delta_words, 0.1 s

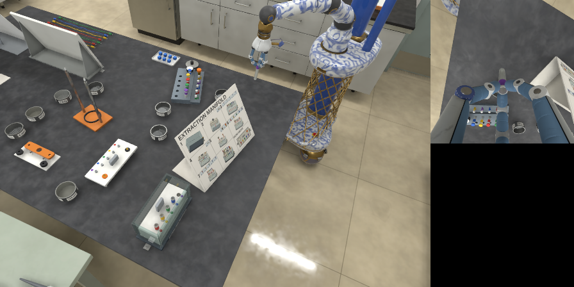R 248 863 1215, 0 100 0, -52 -1 -85, 10, tips 0 -12 146, 12 6 146, -11 6 146. Base. Camera 1924, 3 78 63, 100 -4 0

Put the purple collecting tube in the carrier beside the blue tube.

R right 1 tipaway 0 close 10t500511494i482491489m514493492 B509552499
